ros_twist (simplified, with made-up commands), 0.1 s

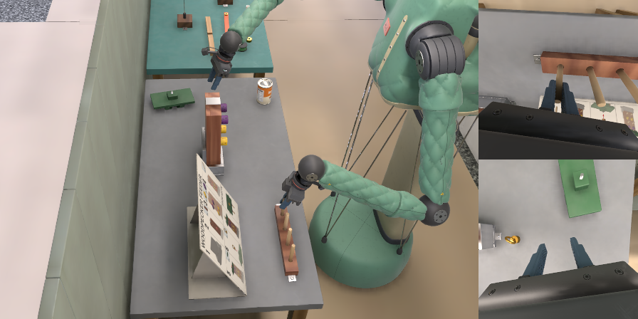R 778 -210 144, 36 9 -93, 23 -97 0, 46. L 550 416 89, 34 -6 -94, 18 98 0, 12. Camera 856 1574 1527, -8 -69 -72, -100 8 4

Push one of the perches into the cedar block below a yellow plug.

right_twist: {linear: {x: 0.000, y: 0.000, z: 0.000}, angular: {x: 0.00, y: 0.00, z: 0.00}}
right_gripper: {position: 0.046}
left_twist: {linear: {x: -0.001, y: 0.003, z: 0.071}, angular: {x: 0.00, y: 0.00, z: 0.00}}
left_gripper: {position: 0.000}
